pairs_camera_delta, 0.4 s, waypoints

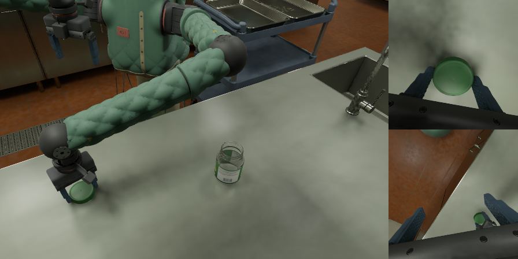R -349 -216 804, -4 72 69, 97 20 -15, 110. L -331 179 789, -3 72 69, -76 43 -49, 71. Camera 700, 4 -73 -69

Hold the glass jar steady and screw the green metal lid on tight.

R: position x=+4 y=+3 z=+3 rotation rx=+0.1 ry=+0.3 rz=+0.4 | L: position x=+5 y=-24 z=-21 grip=-10
